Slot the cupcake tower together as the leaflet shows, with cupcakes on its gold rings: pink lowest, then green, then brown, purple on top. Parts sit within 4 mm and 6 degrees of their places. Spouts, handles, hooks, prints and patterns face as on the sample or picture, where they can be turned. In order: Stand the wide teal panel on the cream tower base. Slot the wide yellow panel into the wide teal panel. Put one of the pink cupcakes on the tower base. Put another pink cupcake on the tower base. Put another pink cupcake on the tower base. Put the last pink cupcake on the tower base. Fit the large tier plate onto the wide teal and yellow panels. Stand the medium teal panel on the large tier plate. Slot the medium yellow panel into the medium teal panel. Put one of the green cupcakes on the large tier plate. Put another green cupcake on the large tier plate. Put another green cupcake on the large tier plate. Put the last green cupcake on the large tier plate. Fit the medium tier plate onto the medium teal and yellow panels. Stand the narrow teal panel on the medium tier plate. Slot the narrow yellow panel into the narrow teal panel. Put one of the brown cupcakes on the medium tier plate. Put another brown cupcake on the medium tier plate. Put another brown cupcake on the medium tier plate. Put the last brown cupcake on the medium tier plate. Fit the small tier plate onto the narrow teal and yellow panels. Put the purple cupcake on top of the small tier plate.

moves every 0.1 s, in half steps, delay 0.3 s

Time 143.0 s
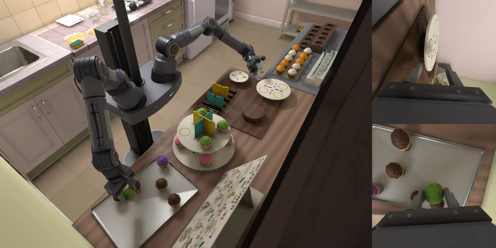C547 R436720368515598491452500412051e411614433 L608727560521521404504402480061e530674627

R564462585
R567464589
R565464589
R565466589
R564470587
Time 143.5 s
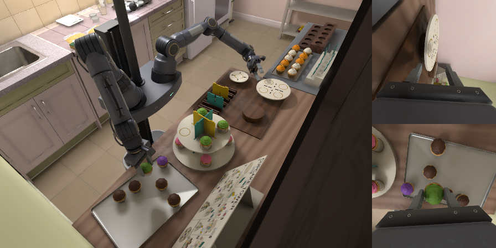C547 R453710392515598491452500412051e411602447 L608727560521521404504402480061e530674627

R567476589
R569482592
R570488594
R567496591
R567506593
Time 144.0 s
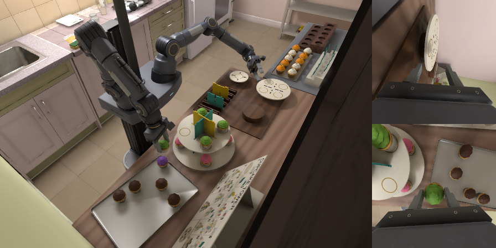C547 R471703415515598491452500412051e411598457 L608727560521521404504402480061e530674627

R564512587
R551510571
R534508550
R515504526
R504500507
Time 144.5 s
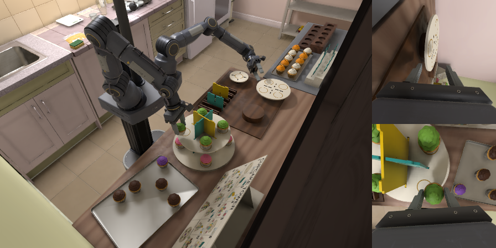C547 R488705438515599492452500412051e421597461 L609727560521521404504402480061e530674627

R498498500500500500500
hold
hold
hold
hold
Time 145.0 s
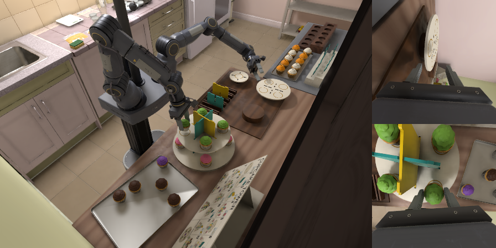C547 R490705442515599492452500412051e423597462 L608727560521521404504402480061e530674627

hold
R495498497
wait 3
R496512501
R496524501
R496528501
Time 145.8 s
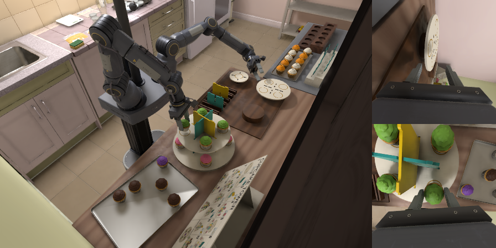C547 R490705441515599492452500412051e423597462 L608727560521521404504402480061e530674627

R498522498500500500518
R496512499
R496504501
hold
hold
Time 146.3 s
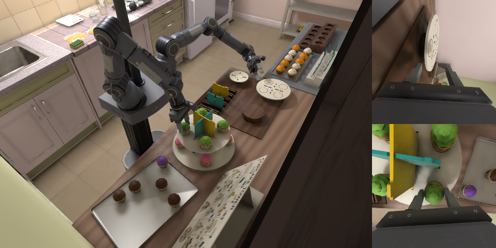C547 R490711441515599492452500412053e427598461 L609727560521521404504402480061e530674627

hold
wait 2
R498478498 L500500488
R498456498 L503502473
R493432493500498500500 L504504460
R480424484500496502500 L504506458
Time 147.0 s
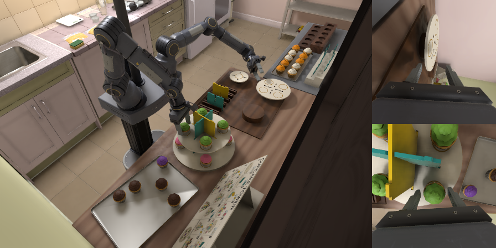C547 R490710441514599492452500412069e426598461 L609727559521521404504402480061e530674626

R457448458503490504500 L504506460
R434488434503484505500 L504502469500500500460
R421514420503480505500 L502500481500498500460
R422524424501480506500 L498498492500500500460
R420526424501480506500
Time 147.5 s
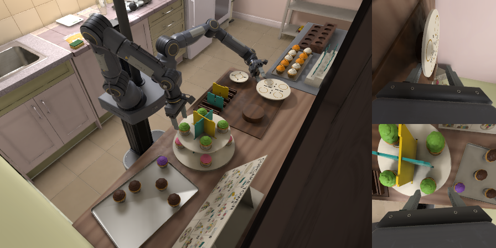C547 R482697433513599494458500409069e413596461 L611729550521521404504402480061e534676622

R422528424501480506500 L498498500500500500460
R421530420501480506500 L498498500500500500462
R421532422501482506500
R424534425501484506500e514516469
R426538427501486506500 L496500501
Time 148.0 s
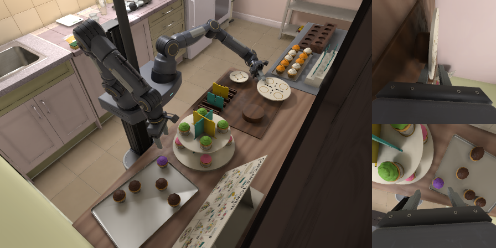C547 R463704413509600497475500403069e410598455 L611729549521521404505402480017e534676622

R426546427501488504500
R429550429500490502500
R431554432498492502500
R437558437
R451548451
